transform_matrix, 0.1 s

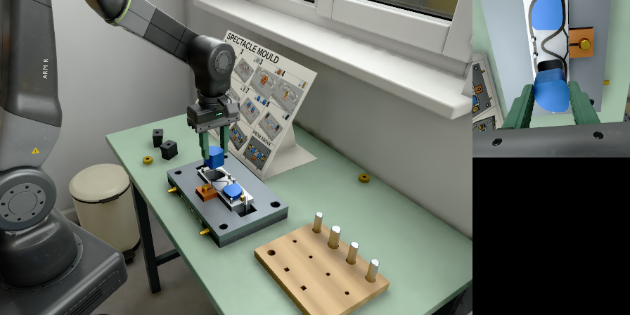R 448 -152 111, 0 1 -100, -92 39 1, 40. Camera -166 -630 611, 69 47 -56, 56 -83 0
matrix: -0.393 -0.919 -0.004 0.448 -0.919 0.393 0.006 -0.152 -0.004 0.006 -1.000 0.111; gripper: 0.040

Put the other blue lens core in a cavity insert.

matrix: -0.415 -0.910 -0.007 0.448 -0.910 0.415 0.004 -0.153 -0.001 0.008 -1.000 0.090; gripper: 0.030
